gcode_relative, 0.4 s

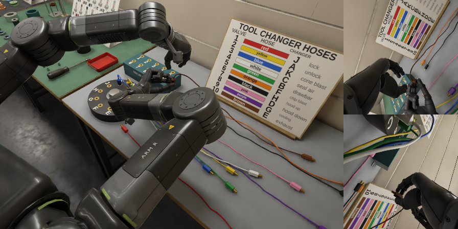R 609 -80 143, 73 -68 -12, 69 73 5, 12, tips 14 31 125, 24 59 126, 6 58 125, -10 43 56, -22 42 51. L 606 -97 228, 16 31 -94, -89 46 0, 26, tips 15 -26 124, 24 -68 125, 7 -68 125, -10 -40 66, -21 -39 59. Base. Camera 53 -390 645, 60 33 -73, 49 -87 0

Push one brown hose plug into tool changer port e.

T1 G91 G1 X-1.4 Y0.6 Z5.3 A-5.6 B-2.0 C2.5 S0.0
T2 G91 G1 X0.0 Y-0.3 Z-0.2 A0.0 B0.0 C0.0 S27.0
